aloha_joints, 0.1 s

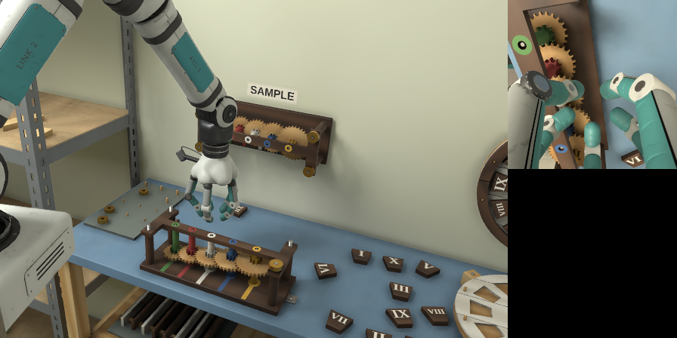R joints 32 33 108 0 39 45, 489 -273 133, -1 0 -100, 21 -98 0, 38, tips 0 -27 146, 25 -8 146, 16 22 146, -16 22 147, -25 -9 146. Torso joints 778. Base. Camera -422 -462 688, 90 10 -43, 14 -99 6
[0.567, 0.582, 1.889, -0.001, 0.674, 0.789, 0.24, 0.000, -0.027, 0.146, 0.025, -0.008, 0.146, 0.016, 0.022, 0.146, -0.016, 0.022, 0.147, -0.025, -0.009, 0.146, 0.778, 0.000, 0.000, 0.000]

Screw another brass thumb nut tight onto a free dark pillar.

[0.469, 0.607, 1.852, 0.003, 0.682, 0.716, 0.24, 0.000, -0.027, 0.146, 0.025, -0.008, 0.146, 0.017, 0.021, 0.146, -0.015, 0.022, 0.147, -0.025, -0.009, 0.146, 0.778, 0.000, 0.000, 0.000]
